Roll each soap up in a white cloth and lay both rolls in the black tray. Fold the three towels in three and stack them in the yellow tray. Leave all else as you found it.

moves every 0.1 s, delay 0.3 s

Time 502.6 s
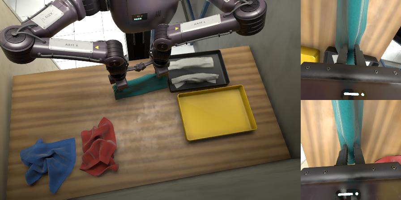C571 R479729347500600500532500405014e410637343 L523729363500600501467499594015e588629368

R513482490500502500500e510488499 L514483489
R511485492500502500500e509488500 L513486490500502499500
R507490495e509487501 L509490493
R504494497e507490501 L505494497
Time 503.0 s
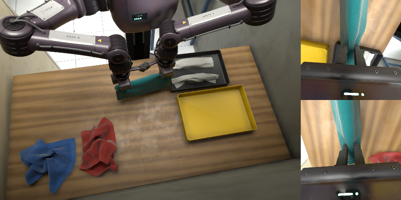C571 R485719342500600500529500404014e415625343 L529719357500600501470499595015e595622374

R502497499e504496500 L502497499
R501499500500501500500e502499500
hold
hold
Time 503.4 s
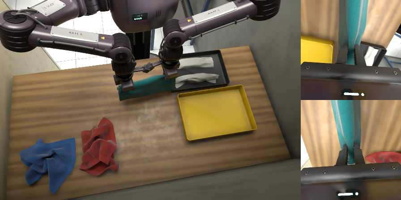C571 R487716340500600500529500404014e418621344 L531716355501600501471500596015e596620376

hold
hold
R499499502
hold
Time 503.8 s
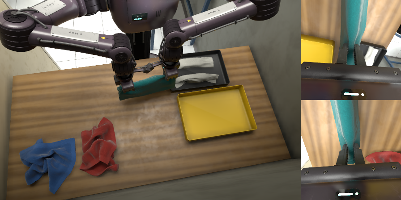C571 R487716340500600501528501404014e418621344 L531716355501600501471500596015e596620376

hold
R500500501
hold
hold
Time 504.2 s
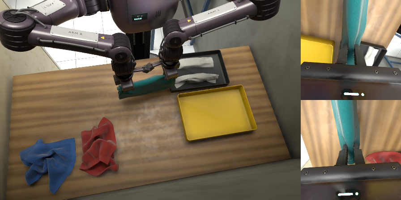C571 R487716340500600501528501404014e417621344 L531716355501600501471500596015e596620376

hold
hold
hold
hold
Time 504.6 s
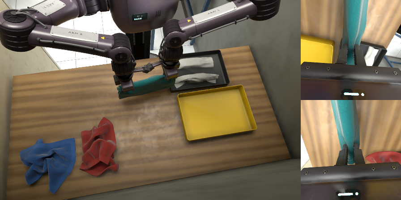C571 R487716340500600501528501404014e418621344 L531716355501600501471500596015e596620376

hold
hold
hold
hold
